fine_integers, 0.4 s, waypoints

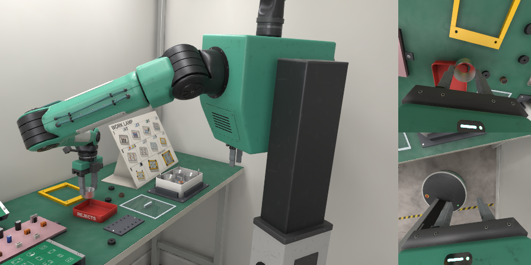R 345 -149 180, 0 0 -100, 50 -87 0, 56. L 545 382 72, 0 0 -100, 50 -87 0, 48. Base. Camera -737 696 635, 83 -51 -24, -51 -86 6
34453,-14908,18011,30323,8130,-30,5562,54467,38188,7156,30348,8073,-24,4774,0,0,0

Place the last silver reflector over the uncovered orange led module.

34462,-14921,18014,30324,8133,-25,5562,53144,21502,9561,30324,8058,-52,3796,-1,0,2
